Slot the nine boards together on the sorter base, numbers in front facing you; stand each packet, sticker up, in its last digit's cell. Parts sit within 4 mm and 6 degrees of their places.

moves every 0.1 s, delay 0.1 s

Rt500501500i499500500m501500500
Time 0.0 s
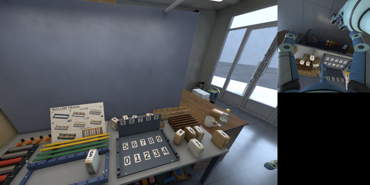C525 R617580272501600501400501499142t500418647i571541647m429541647e542513230 E500525

Rt500512500i490494500m510494500
hold
Rt500510499i491495499m509495499
Rt500507499i491495499m509495499
Rt500506500i490495500m510495500
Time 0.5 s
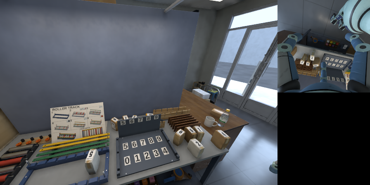C525 R618580272501600501400501499124t500430647i560535647m440535647e542513230 E500525

Rt500505500i490494500m510494500
Rt500506500i489494500m511494500
Rt500507500i490494500m510494500
Rt500508500i490494500m510494500
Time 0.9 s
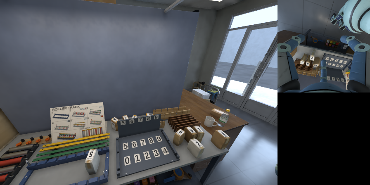C525 R618580272501600501400501499101t500438646i549528647m451528647e542513230 E500525

Rt500508500i490494500m510494500
Rt500509500i490494500m510494500
Rt500509500i490494500m510494500
Rt500511500i490494500m510494500
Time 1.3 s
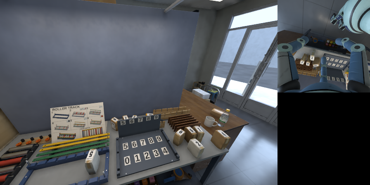C525 R618580272501600501400501499076t500448646i537521647m463521647e542513230 E500525

Rt500512500i490494500m510494500
Rt500512500i489494500m511494500
Rt500512500i489494500m511494500
Rt500512500i490494500m510494500
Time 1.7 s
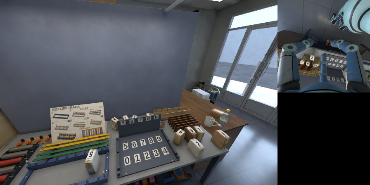C525 R618580272501600501400501499048t500462647i525514647m475514647e542513230 E500525

Rt500512500i495497500m505497500
Rt500512500i496498500m504498500
Rt500502499i495497498m505497498
Rt500509496i485491492m515491492
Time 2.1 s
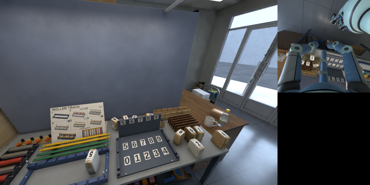C525 R618580272501600501400501499025t500477647i516510647m484510647e542513230 E500525

Rt500504499i496497498m504497498
Rt500512496i490494494m510494494
Rt500500502i508505504m492505504
Rt500501500i500500501m500500501
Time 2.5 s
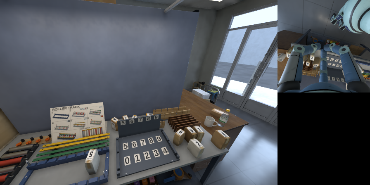C525 R618580272501600501400501499006t500484644i507504643m493504643e542513230 E500525

Rt500496503i508505504m492505504
hold
hold
B500500501
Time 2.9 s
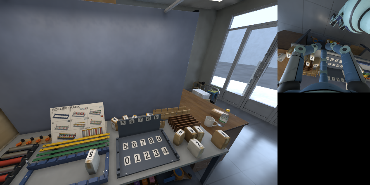C525 R618580272501600501400501499015t500483646i513507646m487507646e542513230 E500525

B503497505
B509492514
B516486523
B522481532
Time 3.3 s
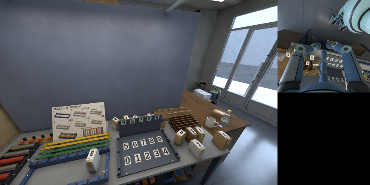C525 R618580273501600501400501499019t500483647i515508646m485508646e543513231 E500525

B526477540
B530474546
B534471552
B537469556
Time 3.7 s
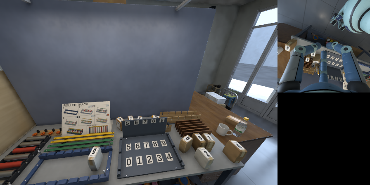C525 R618580273501600501400501499019t500483647i515508646m485508646e544513232 E500525

B540467560
B541467561
B540467560
B540467559
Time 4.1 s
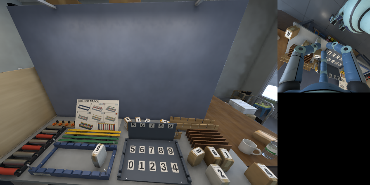C525 R617581272501600501400501499019t500483647i515508646m485508646e542513230 E500525

B537470555
B534472551
B530474546
B525478539
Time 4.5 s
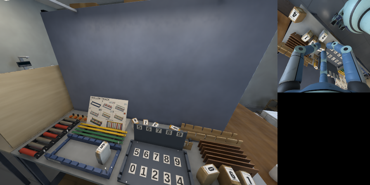C525 R617580272501600500400501499019t500483647i515508646m485508646e542513230 E500525

B521482532
B515487523
B509493513
B503497505
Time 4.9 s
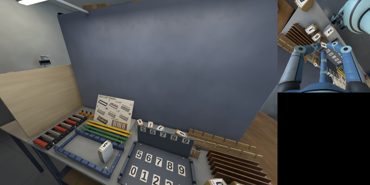C525 R617581272501600500400501499019t500483647i515508646m485508646e541513229 E500525

hold
hold
hold
hold
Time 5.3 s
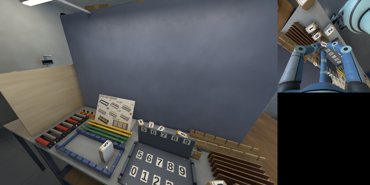C525 R618580272501600501400501499019t500483647i515508646m485508646e542513230 E500525

E500497
E491490
E462491
E424494
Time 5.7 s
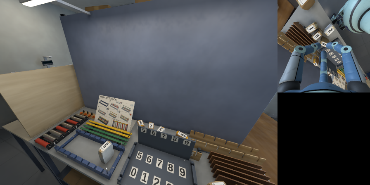C524 R617581273501600501400501498019t500483647i515508646m485508646e542513230 E500524

E391497
E386516
E422559
E460590
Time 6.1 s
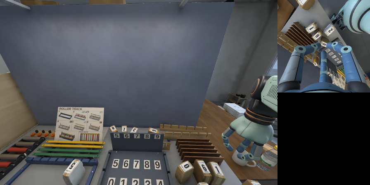C523 R590581313501600501408501461019t500483647i515508646m485508646e536513245 E478524

E487594
E496569
hold
hold
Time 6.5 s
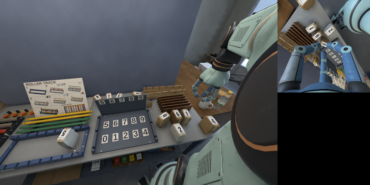C544 R576572329500600501415501448019t500483647i515508646m485508646e533504253 E470544

hold
hold
hold
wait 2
R499505512500501500500t500497500i502502500m498502500
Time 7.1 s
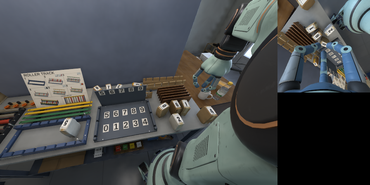C547 R576571330500600501415501448019t500483647i515508646m485508646e533503254 E470547

R497509525500504500500
R497513536500509500500
R497515541501514500500
R496515539502517500500
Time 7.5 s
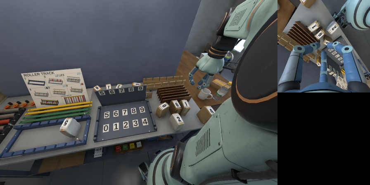C547 R575574339501600501411501454023t500480647i517510646m483510646e538503262 E470547

R496514536502519501500
R496513535502519501500
R497513535502518500500
R497513535502518500500
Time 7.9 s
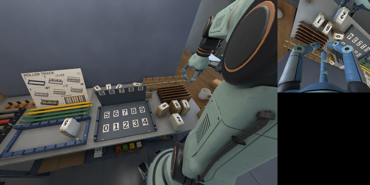C547 R573580356500600503402500480024t500480647i517510646m483510646e543504275 E470547

R496513535502519501500
R496513535502519501500
R497513535502518501500
R497513534502518501500
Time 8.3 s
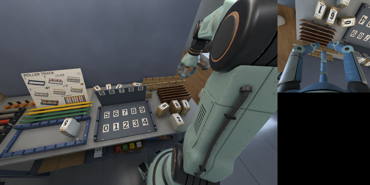C547 R571586371500600504400500508024t500480647i517510646m483510646e546507288 E470547

R496513534502518501500
R497513534502518501500
R497515534501519502500
R497516534501519502500
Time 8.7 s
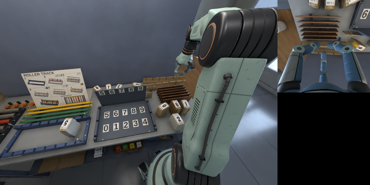C547 R570591387500600506406498535024t500480647i517510646m483510646e549513301 E470547

R497515534502518501500
R496516534502518501500
R496516533502518502500
R497517533502519502500
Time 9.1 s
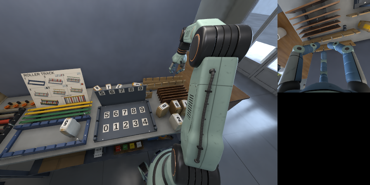C547 R568598402499600508420495560024t500480647i517510646m483510646e551522314 E470547

R497518532502518501500
R497519532502518501500
R497520531502518502500
R497522531502518502500
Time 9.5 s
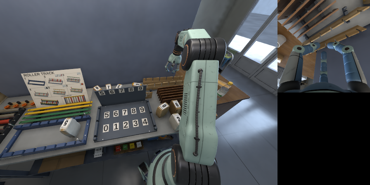C547 R566606416499600510440492580024t500480647i517510646m483510646e552533326 E470547

R497523530502518502500
R497525528501519502500
R498527526501518503500
R498533525502517502500
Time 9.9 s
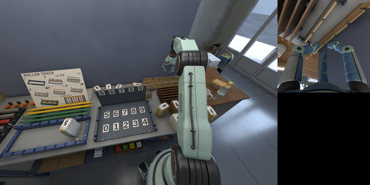C547 R565616429499599511465489593024t500480647i517510646m483510646e553548337 E470547

R498537523502516502500
R498535516501511502500
R499530509501506501500
R500516503
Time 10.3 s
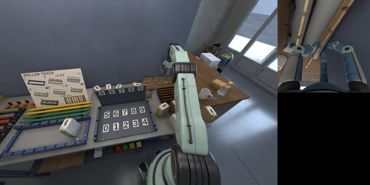C547 R564631439498599513487487598024t500480647i517510646m483510646e554565345 E470547

R500505500
hold
hold
R498507503
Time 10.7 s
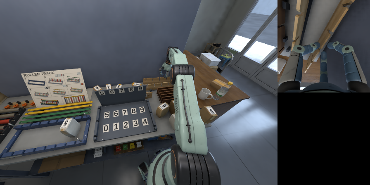C547 R563635440498599514489486598024t500480647i517510646m483510646e554567345 E470547

R496513505
R496514505
R498512503
R499511501
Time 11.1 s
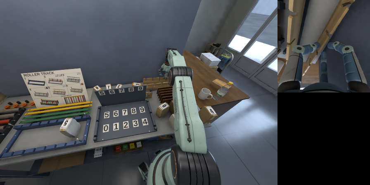C547 R562639441498599514489486598024t500480647i517510646m483510646e554571347 E470547

R500509500
R500506500
hold
hold
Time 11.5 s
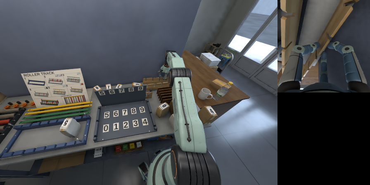C547 R562643442498599514489486598024t500480647i517510646m483510646e554573347 E470547

hold
Rt500505500i496497500m504497500
hold
Rt500505500
Rt500505500i496498500m504498500
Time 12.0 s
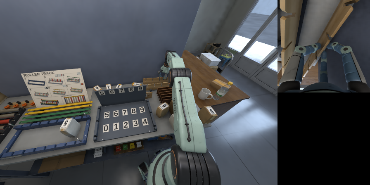C547 R562643441498599514489486598016t500484647i514508646m486508647e554573347 E470547

Rt500505500i496498500m504498500
Rt500505500i496498500m504498500
Rt500499500i496497500m504497500
Ri495496500m505496500
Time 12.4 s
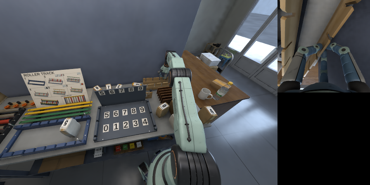C547 R562643441498599514489486598010t500488647i511507647m489507647e554573347 E470547

Rt500499499i495496499m505496499
Ri494496499m506496499
Rt500511495i489493492m511493492
Rt500521490i478487483m522487483
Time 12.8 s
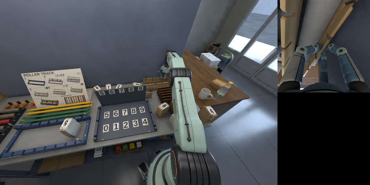C547 R562643441498599514489486598005t500485647i507504648m493504648e554573347 E470547

Rt500527484i471483473m529483473
Rt500526484
R500492500
R500479500
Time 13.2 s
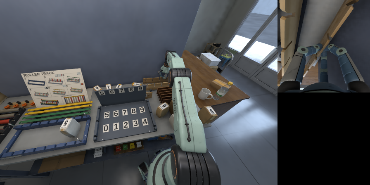C547 R562643441498599514489486598000t500488646i505504646m495504646e554573347 E470547

R499465497
R496454492
R493449486
R490451480
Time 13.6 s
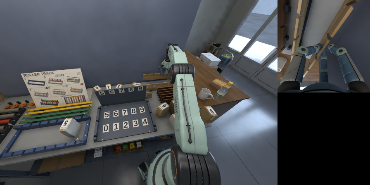C547 R561627439498599514489486598000t500488646i505504646m495504646e553566345 E470547

R486456474
R482459468500499501500
R479464464
R476469461
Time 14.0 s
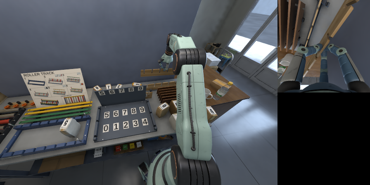C547 R554608427498599515488485598000t500488646i505504646m495504646e549543334 E470547

R473474461499499500500
R471477460
R469481460499499501500
R467484461
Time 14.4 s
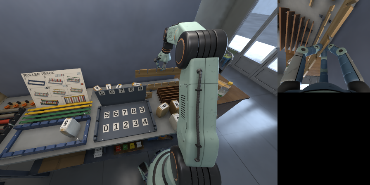C547 R543598409497599515487485598000t500488646i505504646m495504646e543524317 E470547

R464486461499499501500
R462488462
R461490464499499500500
R460492466
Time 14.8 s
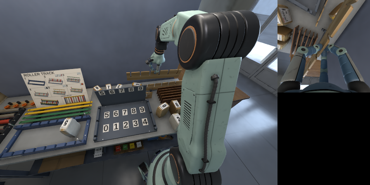C547 R527592392496599514486485598000t500488646i505504646m495504646e538513300 E470547

R458494467499499501500
R457495468
R456497470499499501500
R454498472
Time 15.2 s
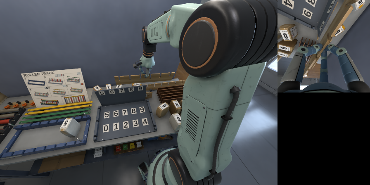C547 R509590377496599514485486598000t500488646i505504646m495504646e535508289 E470547

R452502474500499501500
R453508476500499501500
R456517478499499501500
R459525482499499501500
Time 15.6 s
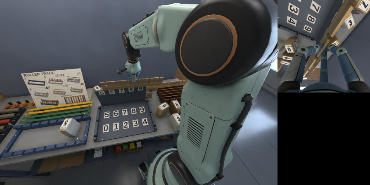C547 R488592365495599514484485598000t500488646i505504646m495504646e532507284 E470547

R463535485
R471542489499499501500
R479548492
R486551495500499501500
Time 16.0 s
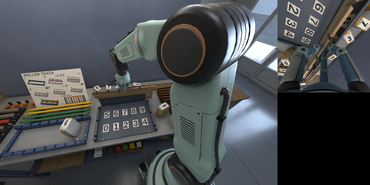C547 R474609359494599513483487598000t500488646i505504646m495504646e525510287 E470547

R492546496
R497538498
R499526499
R500510500
